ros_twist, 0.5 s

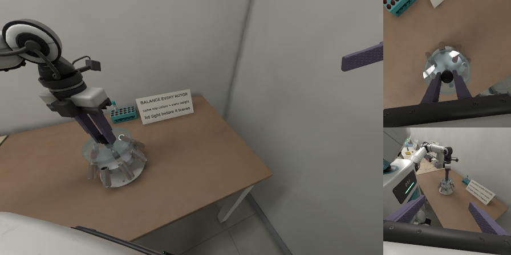R 369 -179 415, -4 87 -48, 100 0 -8, 128. L 341 354 170, 0 0 -100, 14 -99 0, 33. Base. Camera 150 21 474, 70 18 -69, 25 -97 0

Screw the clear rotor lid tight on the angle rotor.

right_twist: {linear: {x: 0.000, y: 0.000, z: 0.000}, angular: {x: 0.00, y: 0.00, z: 0.00}}
right_gripper: {position: 0.128}
left_twist: {linear: {x: 0.001, y: 0.000, z: -0.001}, angular: {x: 0.00, y: 0.00, z: -0.16}}
left_gripper: {position: 0.023}
cmd_vel: {linear: {x: 0.000, y: 0.000}, angular: {z: 0.000}}
